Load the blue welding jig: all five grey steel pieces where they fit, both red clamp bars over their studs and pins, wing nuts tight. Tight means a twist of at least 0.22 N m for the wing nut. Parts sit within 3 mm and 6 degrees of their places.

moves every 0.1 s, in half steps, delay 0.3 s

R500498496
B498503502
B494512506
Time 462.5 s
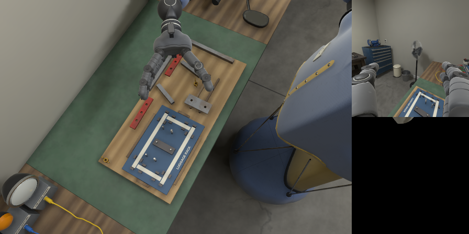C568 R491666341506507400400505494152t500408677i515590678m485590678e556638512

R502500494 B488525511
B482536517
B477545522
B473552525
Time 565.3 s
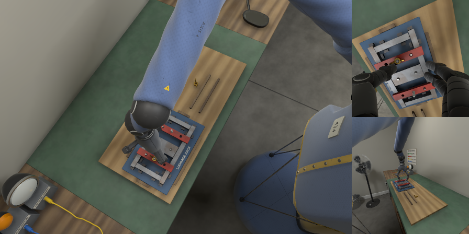C568 R467729315500600500442500582070t500455676i515547678m485547678e529587390

R459498514
R472496531t500501500
R488496541t500503500
R508498542t500505500
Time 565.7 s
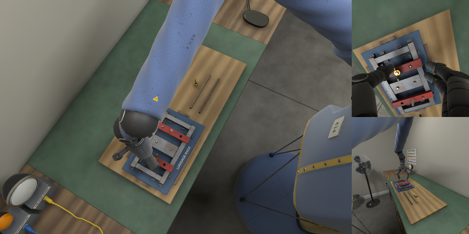C568 R460729312500600500442500581077t500448677i515547678m485547678e525589384

R526498537500498500500t500506500
R547500522t500506500
R550498502t500502500
R543498480
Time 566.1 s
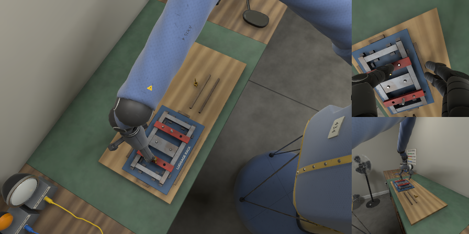C568 R457729319500600500443500582075t500450677i515547678m485547678e526589388

R532500466t500498500
R514500455t500497500
R494498452t500496500
R476498461500498500500t500495500e482508459
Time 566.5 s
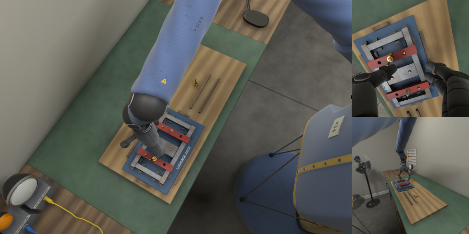C568 R466729320500600500441500581069t500455676i515547678m485547678e529587393

R463500474
R456498496t500497500
R459498514
R470498533t500501500
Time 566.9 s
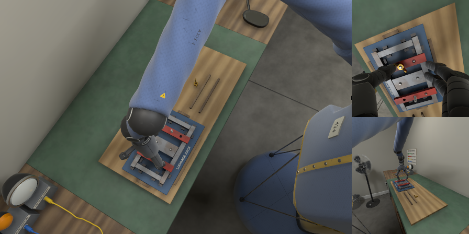C568 R465729312500600500441500580072t500452676i515547678m485547678e527588386

R486498541t500503500
R508498542t500504500
R526498535502498500500t500505500
R545500522t500505500
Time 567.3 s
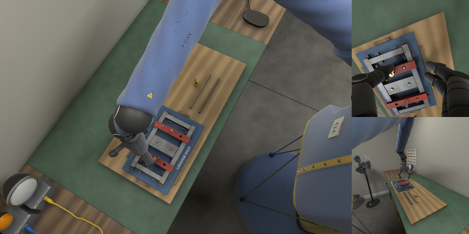C568 R457729315500600500440500580078t500447677i515547678m485547678e525589384

R550496504t500502500
R545498482500498500500
R532500466
R514500455t500497500
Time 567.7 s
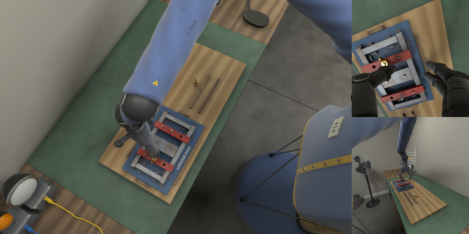C568 R461730321500600500440500580071t500453676i515547678m485547678e528588391

R496500452t500496501
R476500459t500495501
R463498474500498500500
R456498494t500497500e487508475
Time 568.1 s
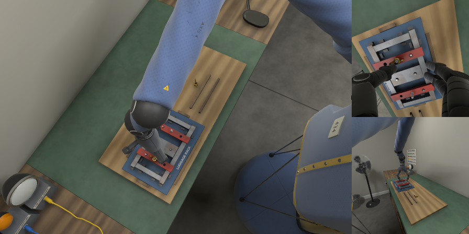C568 R467729315500600500440500580070t500455676i515547678m485547678e528587390

R464498508
R498496500t500501499
R535496482t500499499i500496494m500496494
R556498471t500499500i500488483m500488483
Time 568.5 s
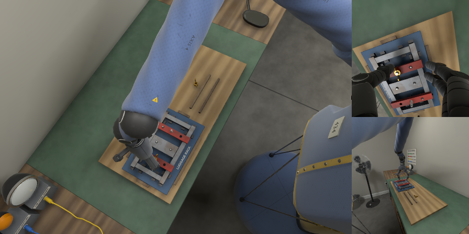C568 R459730311501600500439500579076t500448677i515547678m485547678e525589383

R556500471i500488483m500488483
R537502480i500490489m500490489
Rt500509500i500501504m500501504
R502504498t500503500i500499499m500499499
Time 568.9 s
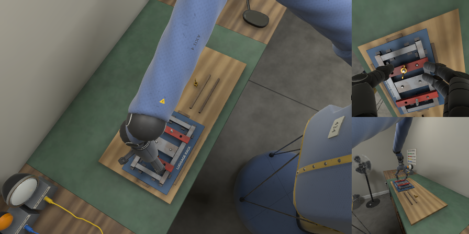C568 R466730308500600500439500579067t500447677i515537667m485537667e526588383

R500508498t500508492i500498498m500498498
R502510498t500509487i500498496m500498496
R502510498t500503497i500498499m500498499
R502510498t500498502
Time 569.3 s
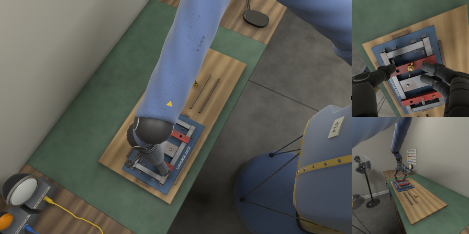C568 R469731307500600500439500579058t500452676i515533663m485533663e526588383

R500510498t500501499
R500510498t500506490
Rt500507490
Rt500506493
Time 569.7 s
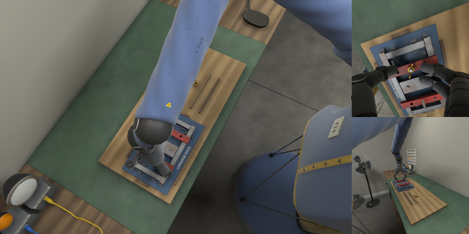C568 R469732307500600500439500579050t500458670i515531660m485531660e525589384

Rt500503498
Rt500507500i500496500m500496500
R502500498500510502500t500509500i500495500m500495500
R502502498500520502500t500506500i500495500m500495500
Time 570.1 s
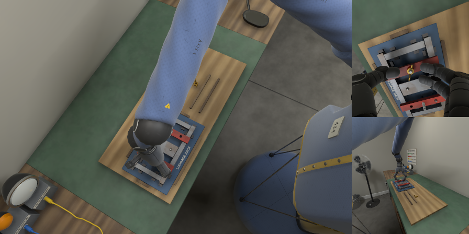C568 R469734307500600500439500579042t500466659i515530660m485530660e524590384

R502502498502516500500i500495500m500495500
Rt500502500i500495500m500495500
Ri500495500m500495500
Rt500503500i500495500m500495500
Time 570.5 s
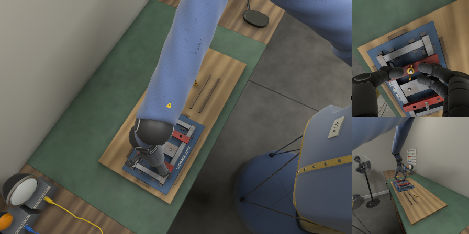C568 R469735307500600500446500584029t500473659i515526660m485525660e524591384

Rt500504500i500495500m500495500
R500498498t500504500i500495500m500495500
Rt500504500i500495500m500495500
Rt500504500i500495500m500495500
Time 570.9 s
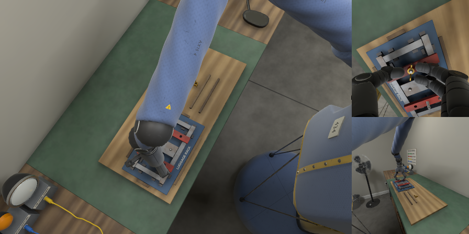C568 R469735307500600501447499585022t500475659i515520660m485520660e524591384

Rt500504500i500494500m500495500
Rt500505500i500494500m500495500
Rt500505500i500498500m500495500
Rt500503498i500497498m500498499
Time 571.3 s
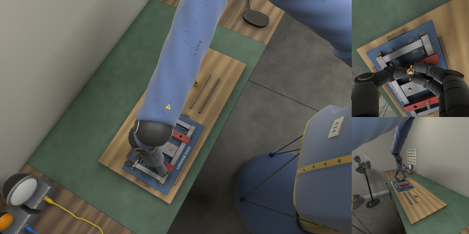C568 R469735307500600501447499585010t500481659i515514660m485514660e524591384

Rt500507494i500493495m500494496
Rt500512491i500489493m500490493
Rt500509494i500491495m500492495
R502498498500504502500t500509495i500490496m500492496
R502498498500524502500t500511494i500489495m500491495
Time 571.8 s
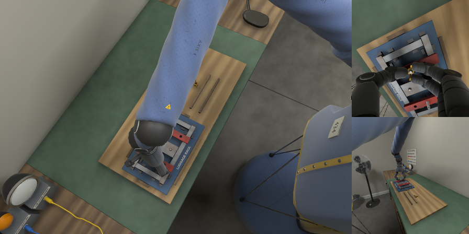C568 R469735307500600501447499585005t500484659i515511660m485511660e524591384

R502498498500548500500
R502498498500558500500t500512493i500488494m500489494
R502498498500560500500t500513492i500487493m500488494e491522512
R502498498500560500500
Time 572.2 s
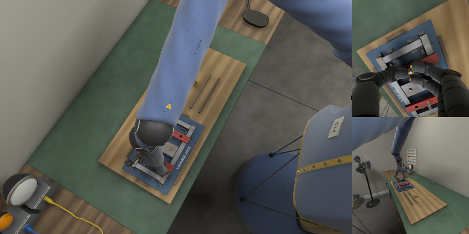C568 R469735307499600500453499588004t500484658i515511660m485511660e524592385

R502498498502560500500
R502498498502560500500t500514492
R502498498500560500500
R502498500500560500500
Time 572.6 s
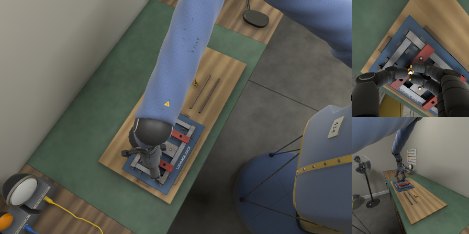C568 R469735306500600500493500600004t500484659i515510660m485510660e522596388

R502498500502560500500
R502498500502560500500e492518506
R502498498502558500500
R502498500500544500500
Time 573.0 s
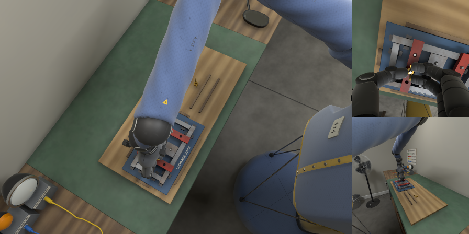C568 R469735306500600499536501593004t500484659i515510661m485510660e521601392

R502498500500530500500
R502500500502522500500i500491494m500486492
R502500498502520500500
R502500498502522500500
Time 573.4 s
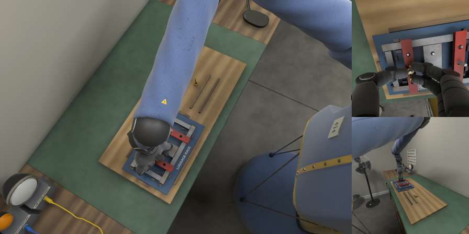C568 R469734306499600500569501573004t500484659i515508660m485512661e519604394

R502500498500522500500
R500498498500496500500
Ri500494496m500484490
hold
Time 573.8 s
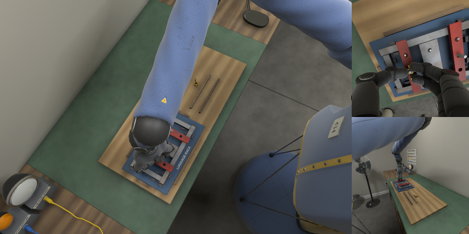C568 R469734307499600500579501561004t500483659i515507659m485513661e519606395

hold
hold
Rt500510494i500495497m500489493
Rt500503498i500498499m500496498
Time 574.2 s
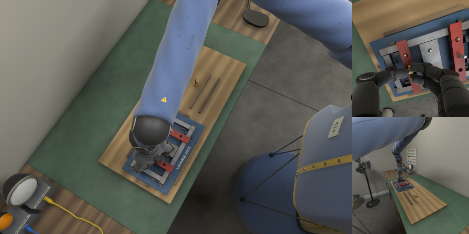C568 R469734307499600500578501563004t500484659i515507659m485512661e519606395

Rt500499500i500501500m500501500
Rt500497500i500503500m500502500
Rt500496500i500504500m500503500
Rt500495500i500506500m500504499
Rt500493500i500512501m500510499
R502498498t500496500m500507499
Ri500508500
hold
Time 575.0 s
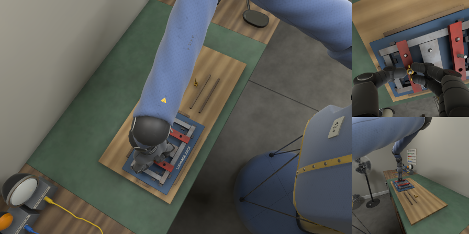C568 R469734307499600500578501563012t500480659i515511659m485516661e519606395

hold
hold
R502494498m500499500
R504478500500498500500
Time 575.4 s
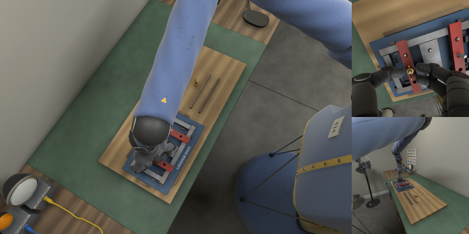C568 R469734307499600500578501563024t500475659i515521660m485523660e519606395

R509462512502494502500t500496500i500505501m500504500
R530464546502484506500t500490500i500511501m500511500
R550476581504474508500e552464577
R563488607505466510500i500507500e565466593
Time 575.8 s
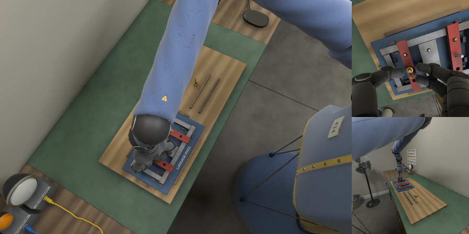C568 R469732307499600500577501564025t500475659i515523660m485523660e520605395

R568494618507464512500e573472602
R572498618507462512500e579480606
R570498618509462510500e583482602
R570498618511462511500e587488600
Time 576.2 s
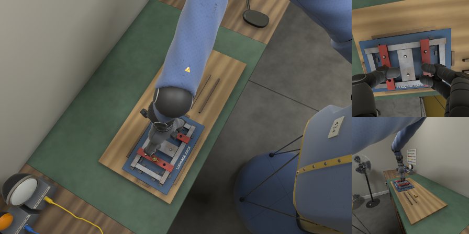C568 R480728326491600502563504578045t500466659i515533661m485533660e530597409

R570496618511462511500e595496603
R570496618513462511500e601502603
R570498616513464511500e609510602
R567498609514466509500e611518596
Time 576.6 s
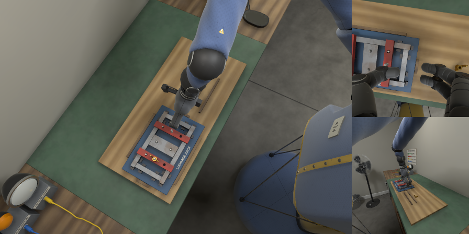C568 R494728351481598504538503592046t500465659i515534660m485533660e548593431

R559498597514472507500e604524585
R543496570512480505500e579522562
R528498543508486504500e554518541
R511498519
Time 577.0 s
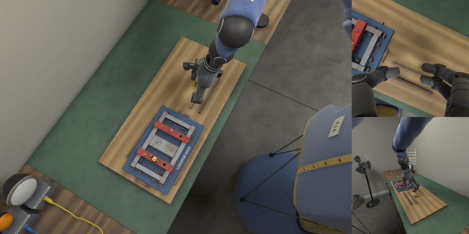C568 R508727376472596506512497599046t500465659i515534660m485533660e571594453

hold
hold
R500498496502500498500
R496504498498500490500
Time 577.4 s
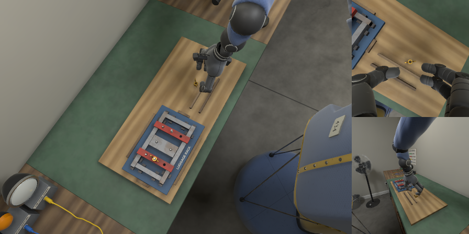C568 R513727384469595507504493600046t500465659i515534660m485533660e584597462

R492512500495500480500
R486524503492502466500
R482532503490502457500
R484538501492502466500
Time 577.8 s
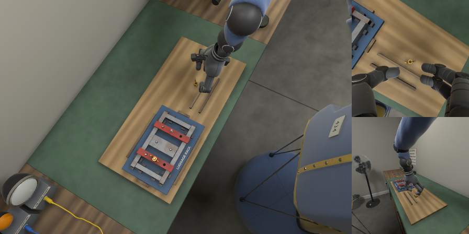C568 R513728384472596508504493600046t500465659i515534660m485533660e583597462

R492538500495502480500
R500530500
R502520500500500498500t500502500i500495500m500495500e490528509
R502508498t500510500i500488500m500489500e498522510
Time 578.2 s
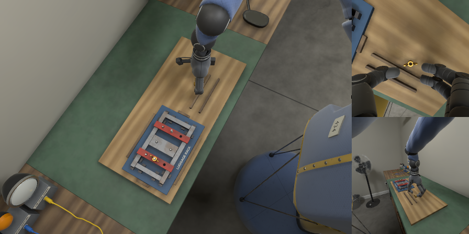C568 R509736385498600501504499600046t500465659i515534660m485533660e574602460

Rt500507500
Ri500494500m500495500
Rt500499499i500499499m500500499
Rt500501498i500498498m500499499
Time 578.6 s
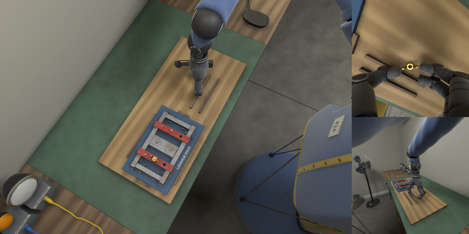C568 R510740385501600501504499600033t500471659i515527661m485527660e571607460

hold
R502486498t500503499i500497499m500497499
R502474498t500504499i500496499
R500466496t500504499m500497499
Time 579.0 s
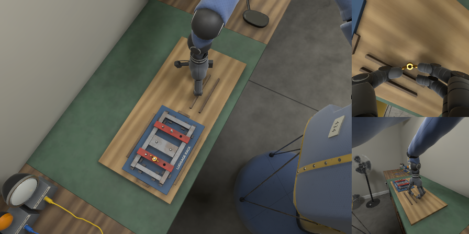C568 R510740385500600501504499600030t500471658i515524660m485524660e571607460

R500466496t500504499i500495499
R500476498m500498500
Rt500504498i500493498
Rt500505498m500498500
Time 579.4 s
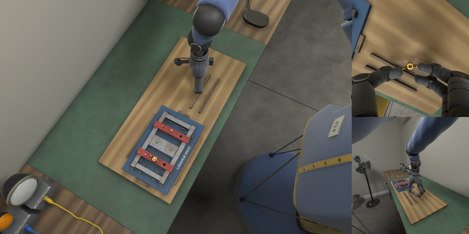C568 R510735385500600501504499600028t500472658i515525660m485521659e572605460

hold
R500496496
R495486482t500504498
R486474463m500501500
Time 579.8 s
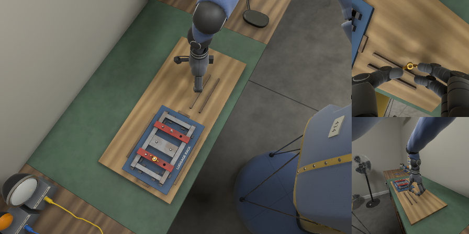C568 R510733385500600501504499600026t500473659i515525661m485519659e574603460

R475460437502502502500t500503499e462468456
R466452414504504502500e445458435
R457458400504504502500e430464420
R451470389504504502500i500494498m500501501e420474414
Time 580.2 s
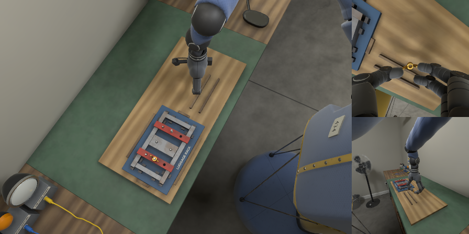C568 R507730380500600501504499600026t500473659i515525661m485519659e571602458

R450486383504504504500e414486408
R452498383504504504500e415496406
R454508388502504504500e418504408
R457512398502504504500e428508414
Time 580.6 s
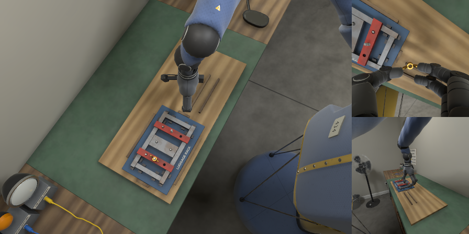C568 R498723359499600504508496600027t500473659i515524661m485520659e557593441

R468512422502504504500
R479510445
R491502474
R498498490
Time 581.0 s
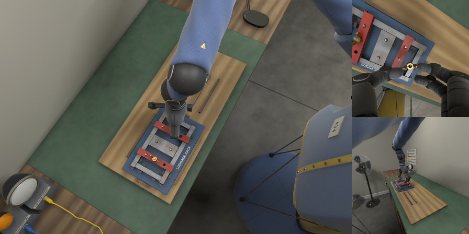C568 R488725337497600507511493599027t500473659i515524661m485520659e540592420

hold
hold
R500500498
R500502498
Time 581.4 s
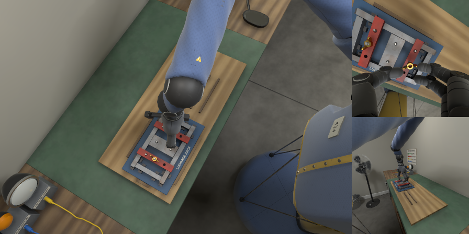C568 R486726332496600507511493599027t500473659i515524661m485520659e535593414

R500506498
R500508498500502500500
R500510498
R502510498
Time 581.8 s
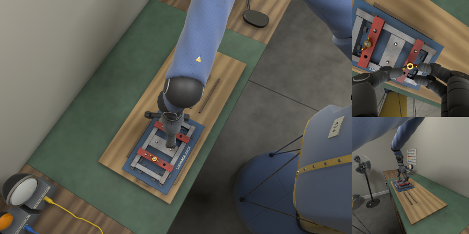C568 R486726332496600507511494599027t500473659i515524661m485520659e535594414

R502510498
R502510498
R500510498
hold
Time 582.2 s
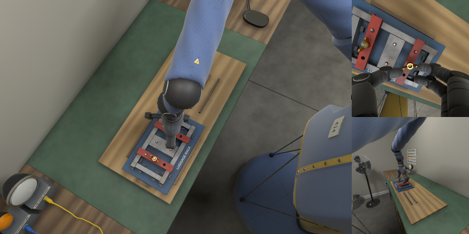C568 R486729332496600507512494599027t500473659i515524661m485520659e534595414

R502498498
Ri500494497m500499500
hold
hold
hold
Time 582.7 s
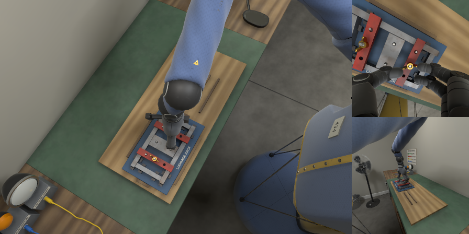C568 R486730332496600507512494599027t500473659i515524661m485520659e533597414

hold
R500496498t500502499i500495498
R500494498t500501500i500499500
R500494498498500500500t500499500i500501500m500501500
R500494498496500498500t500498500i500503500m500503500
R500494498494500496500t500496500i500504500m500504500
R500494498494500496500t500491500i500509499m500513500
R502494498494500496500t500489507i500516511m500520512
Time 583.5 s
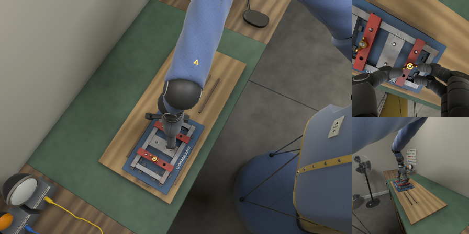C568 R486730333496600506512494599027t500472659i515524661m485519659e533597415

R502494498494500498500t500484516i500515515m500518516
Rt500489515i500509513
R502496498i500504506m500504506
Rt500498503i500503503m500505504
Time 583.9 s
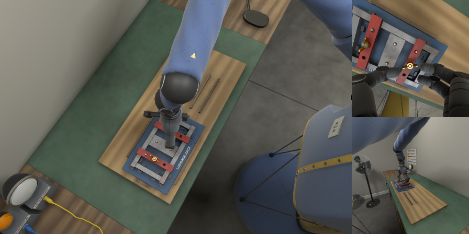C568 R486729333499600502512498599046t500464661i515534664m485531663e534598418

hold
Rt500500499
Rt500499500
R498498502
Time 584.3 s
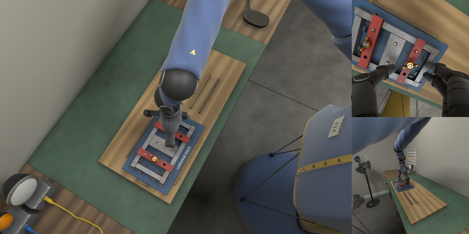C568 R486729333499600500512500599069t500453677i515545677m485543676e535598419

R483498515500504498500
R468498532500508498500
R472498545500510500500t500501500
R487498551500510500500
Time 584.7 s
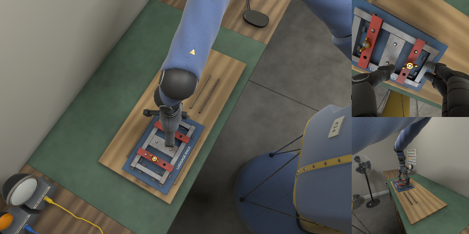C568 R485729333499600500512500599073t500451676i515547678m485547678e535598419

R504496550500510500500
R518496543500510500500e526502537
R530498532500510500500e528498533
R543498518502510500500e525500529
